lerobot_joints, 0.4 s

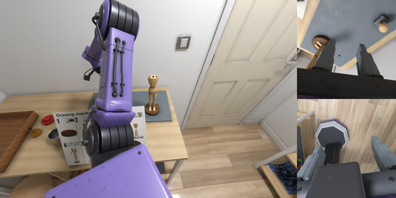R joints 170 -18 -20 112 45 -78 -5, 435 -300 371, 0 0 -100, 0 -100 0, 94. L joints 150 32 -85 100 69 -73 -94, 166 676 231, 25 -8 -97, -2 100 -9, 42. Torso joints 825. Base. Head 62 47. Camera 88 71 722, 32 61 -73, 88 -47 0
{"right_j1.pos": 169.6, "right_j2.pos": -18.1, "right_j3.pos": -20.1, "right_j4.pos": 111.6, "right_j5.pos": 44.6, "right_j6.pos": -78.1, "right_j7.pos": -5.1, "right_grip.pos": 100, "left_j1.pos": 150.2, "left_j2.pos": 31.5, "left_j3.pos": -84.8, "left_j4.pos": 100.0, "left_j5.pos": 69.1, "left_j6.pos": -72.5, "left_j7.pos": -94.2, "left_grip.pos": 45, "t1.pos": 825.3, "forward.pos": 0.0, "left.pos": 0.0, "turn_left.pos": 0.0, "pan.pos": 62.0, "tilt.pos": 46.6}

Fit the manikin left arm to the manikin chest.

{"right_j1.pos": 169.7, "right_j2.pos": -18.2, "right_j3.pos": -20.0, "right_j4.pos": 111.7, "right_j5.pos": 44.6, "right_j6.pos": -78.1, "right_j7.pos": -5.1, "right_grip.pos": 100, "left_j1.pos": 149.0, "left_j2.pos": 47.3, "left_j3.pos": -87.7, "left_j4.pos": 92.6, "left_j5.pos": 72.8, "left_j6.pos": -62.7, "left_j7.pos": -90.6, "left_grip.pos": 41, "t1.pos": 825.3, "forward.pos": 0.0, "left.pos": 0.0, "turn_left.pos": 0.0, "pan.pos": 62.0, "tilt.pos": 46.5}
